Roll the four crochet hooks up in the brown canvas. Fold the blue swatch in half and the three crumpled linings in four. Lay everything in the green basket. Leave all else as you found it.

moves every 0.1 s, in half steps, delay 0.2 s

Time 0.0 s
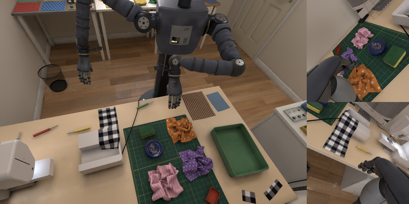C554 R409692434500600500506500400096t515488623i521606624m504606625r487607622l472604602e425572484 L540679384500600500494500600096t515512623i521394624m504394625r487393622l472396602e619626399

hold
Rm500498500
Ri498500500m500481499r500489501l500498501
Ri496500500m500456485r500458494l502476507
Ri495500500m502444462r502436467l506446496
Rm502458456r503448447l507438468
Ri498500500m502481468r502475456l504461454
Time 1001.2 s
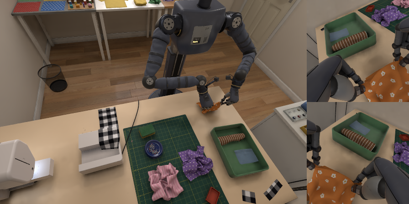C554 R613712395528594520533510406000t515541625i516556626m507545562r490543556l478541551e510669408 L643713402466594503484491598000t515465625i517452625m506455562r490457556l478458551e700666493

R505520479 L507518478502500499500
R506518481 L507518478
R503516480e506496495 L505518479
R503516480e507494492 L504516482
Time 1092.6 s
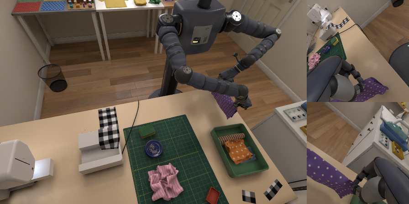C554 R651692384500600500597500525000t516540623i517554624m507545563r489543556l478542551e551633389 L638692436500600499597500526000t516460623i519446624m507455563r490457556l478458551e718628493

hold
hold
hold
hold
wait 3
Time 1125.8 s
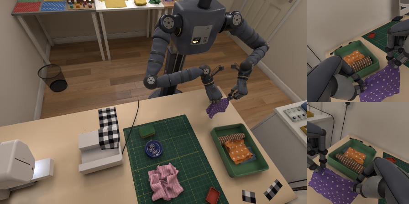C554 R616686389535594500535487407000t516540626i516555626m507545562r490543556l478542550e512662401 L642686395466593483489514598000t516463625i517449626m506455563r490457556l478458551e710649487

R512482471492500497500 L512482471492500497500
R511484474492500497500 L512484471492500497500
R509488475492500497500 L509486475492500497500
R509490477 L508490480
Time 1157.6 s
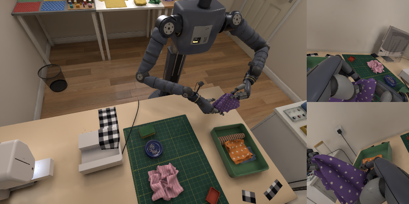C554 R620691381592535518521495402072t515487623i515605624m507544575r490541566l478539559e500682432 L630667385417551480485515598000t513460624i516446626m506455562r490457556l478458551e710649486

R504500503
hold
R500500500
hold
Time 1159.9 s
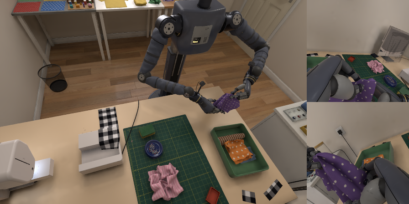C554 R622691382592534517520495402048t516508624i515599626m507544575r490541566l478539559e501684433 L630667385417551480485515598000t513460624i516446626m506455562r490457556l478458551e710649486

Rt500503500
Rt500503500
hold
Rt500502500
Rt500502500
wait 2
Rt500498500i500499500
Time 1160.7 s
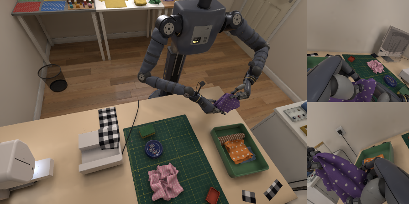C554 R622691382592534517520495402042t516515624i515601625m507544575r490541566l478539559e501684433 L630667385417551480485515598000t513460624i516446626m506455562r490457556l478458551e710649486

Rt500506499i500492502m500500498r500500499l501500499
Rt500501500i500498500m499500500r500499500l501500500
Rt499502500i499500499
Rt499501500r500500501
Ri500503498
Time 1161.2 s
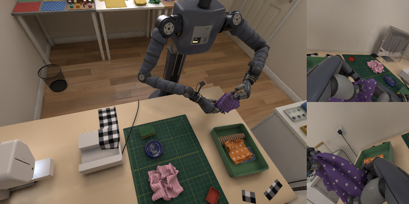C554 R622691382592534517520495402037t515517624i515594627m506544574r490540566l479539559e501684433 L630667385417551480485515598000t513460624i516446626m506455562r490457556l478458551e710649486

Ri500504498
Rt500501500
Rt500502501i500509498
hold
Rt500502500
Rt500503500
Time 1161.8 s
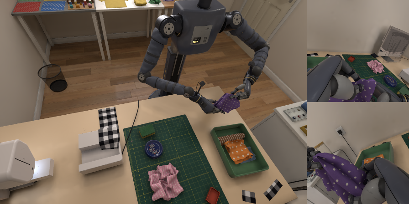C554 R622691382592534517520495402036t515520625i515599626m506544575r490540566l479539559e501684433 L630667385417551480485515598000t513460624i516446626m506455562r490457556l478458551e710649486

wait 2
Rt500502500
hold
Rt500502500
hold
Rt500502500
hold
Rt500502500
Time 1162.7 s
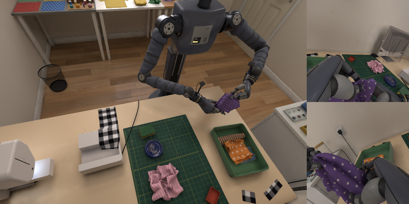C554 R622691382592534517520495402032t515526625i515601625m506544575r490540566l479539559e501684433 L630667385417551480485515598000t513460624i516446626m506455562r490457556l478458551e710649486

Rt500502500
hold
Rt500502500
Rt500502500
Rt500502500
Rt500503500
hold
Rt500503500
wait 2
Rt500502500
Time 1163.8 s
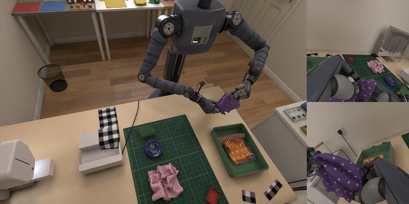C554 R622691382592534517520495402026t514532625i515601625m506544575r490540566l479539559e501684433 L630667385417551480485515598000t513460624i516446626m506455562r490457556l478458551e710649486

hold
Rt501503500
Rt501503500
Rt500503500
Rt500503500
R503498501t500503500
Rt500503500
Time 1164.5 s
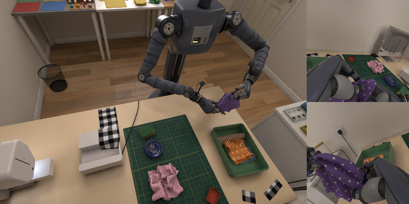C554 R622691382592534517520495402022t515536625i515601625m506544575r490540566l479539559e501684433 L630667385417551480485515598000t513460624i516446626m506455562r490457556l478458551e710649486

Rt500504500
R503498501
Rt500505500
R503498501t500507499
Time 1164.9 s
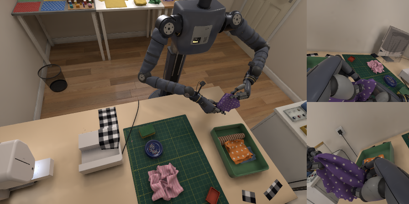C554 R622691382592534517520495402019t515539625i515601625m506544575r490540566l479539559e502684433 L630667385417551480485515598000t513460624i516446626m506455562r490457556l478458551e710649486

hold
R503500501
hold
hold
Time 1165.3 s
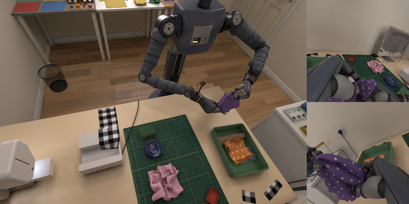C554 R623690382592534517520495402013t516545624i515601625m506544575r490540566l479539559e502684433 L630667385417551480485515598000t513460624i516446626m506455562r490457556l478458551e710649486

R500498500
Rt500500499i500496501m501499499
Rt501508496i500488503m501499497r500500497l500500498
Rt499501500i500497500m500499500r500500499l500500501
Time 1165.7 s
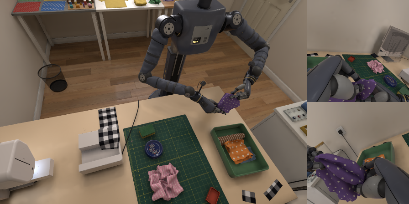C554 R623690382592534517520495402012t516546624i515601625m506544575r490540566l479539559e502684433 L630667385417551480485515598000t513460624i516446626m506455562r490457556l478458551e710649486

Ri500502499m500500501r500500501l500500501
Ri500506498l500500501
Ri500505498r500500501
hold
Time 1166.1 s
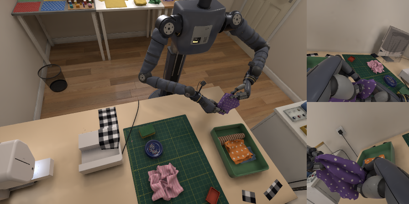C554 R623690382592534517520495402006t515547624i515593627m506543574r490540566l479539560e502684433 L630667385417551480485515598000t513460624i516446626m506455562r490457556l478458551e710649486

Ri500507498
Ri500509498
hold
hold
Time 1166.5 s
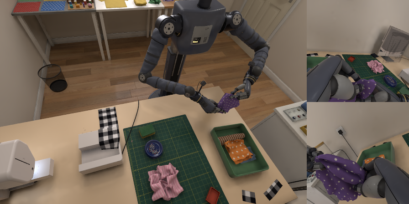C554 R623690382592534517520495402007t515546624i515594627m506543574r490540566l479539560e502684433 L630667385417551480485515598000t513460624i516446626m506455562r490457556l478458551e710649486

Rt501499499i500499500
Rt501506496i500490502m500500498r500500498l500500498
Rt502513493i500483503m500500497r500500497l501500497
Rt502515493i501484502m500500497r500500497
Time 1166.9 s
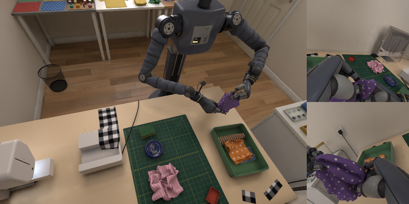C554 R623690382592534517520495402009t515547624i515598626m506543574r490540566l479539560e502684433 L630667385417551480485515598000t513460624i516446626m506455562r490457556l478458551e710649486

Rt501510496m500500497r500500497l501501497
Rm500500497r500500497
Rt500509498i500489498m500500497r500500497l500500498
Rt500511497i501477492m500500497r500500497l500500498
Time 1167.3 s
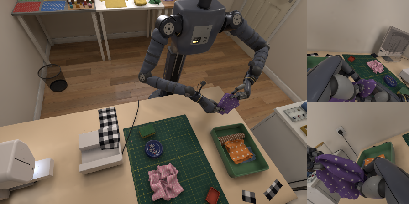C554 R623690382592534517520495402000t517556619i516578629m506544571r490540562l479540556e502684433 L630667385417551480485515598000t513460624i516446626m506455562r490457556l478458551e710649486

Rm500500497l500500498
Rt500511495m500500497r500501497l500501498
Ri502486495m500500497l500501498
Rm500500497
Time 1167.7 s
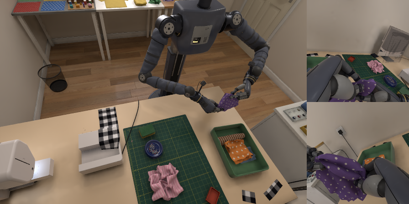C554 R623690382592534517520495402000t517557621i516571626m506545568r490540559l479540553e502684433 L630667385417551480485515598000t513460624i516446626m506455562r490457556l478458551e710649486

Rm500500497r499501498l500501499
Rl500501499
Ri501484496m500500498
Rm500499498r500502499
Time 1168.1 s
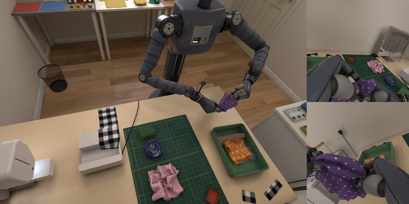C554 R623690382592534517520495402000t518558620i516572625m506546565r490541557l478541552e502684433 L630667385417551480485515598000t513460624i516446626m506455562r490457556l478458551e710649486

hold
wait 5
R498500501499500503500
R494498501498498505500
R491494500497498508500
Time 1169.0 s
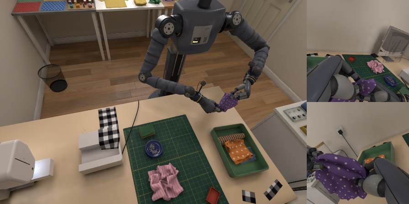C554 R623690382592535517520495402000t517558620i515572625m506545563r490543556l478542551e502684433 L630667385417551480485515598000t513460624i516446626m506455562r490457556l478458551e710649486

R487494500497498511500
R485492501497498515500
R482490500494498519500
R482490500494498519500
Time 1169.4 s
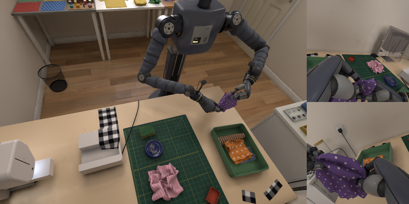C554 R621690382589541517521494402000t517558620i515572625m506545563r490543556l478542551e500682431 L630667385417551480485515598000t513460624i516446626m506455562r490457556l478458551e710649486

R484490499494498519500
R484488499494498519500
R485488501492498520500e492480475
R487488500492498520500e492480475
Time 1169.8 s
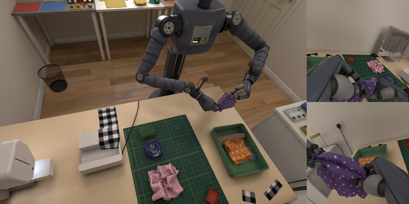C554 R617688382582554516523493403000t517558620i515572625m506545563r490543556l478542551e497678426 L630667385417551480485515598000t513460624i516446626m506455562r490457556l478458551e710649486

R487486500491498518500e494482476
R487484500493498517500
R487486500494498519500
R487486500492498520500
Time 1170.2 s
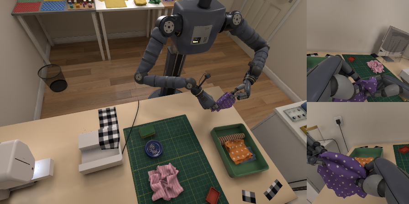C554 R614686382574566514526491404000t517558620i515572625m506545563r490543556l478542551e496674421 L630667385417551480485514598000t513460624i516446626m506455562r490457556l478458551e710649486

R489484501491498518500
R489484501491498518500
R489484501491498518500
R489482501491500518500
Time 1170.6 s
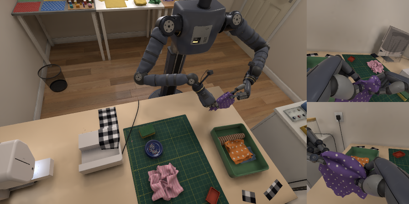C554 R611683382564576511528489405000t517558620i515572625m506545563r490543556l478542551e497671417 L630667385417551480485515598000t513460624i516446626m506455562r490457556l478458551e710649486

R492482502491500518500
R492482502492498520500
R491480500492498520500
R494480501491498518500
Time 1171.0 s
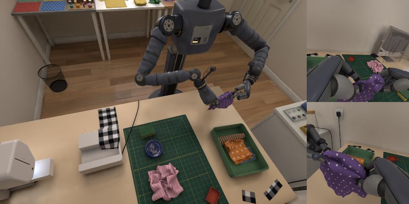C554 R608679382553585506531487406000t517558620i515572625m506545563r490543556l478542551e499668412 L630667385417551480485515598000t513460624i516446626m506455562r490457556l478458551e710649486

R495480503491500518500
R495480503493500517500
R496478502493500517500
R498480501493500517500
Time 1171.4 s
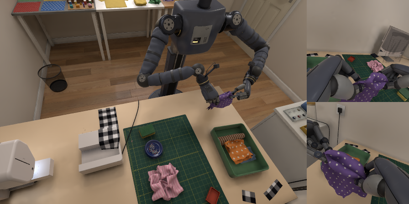C554 R606675382540592501533486407000t517558620i515572625m506545563r490543556l478542551e503665407 L630667385417551480485515598000t513461624i516446626m506455562r490457556l478458551e710649486

R498482501494500514500
R498488501497500511500
R498492501499500507500
hold
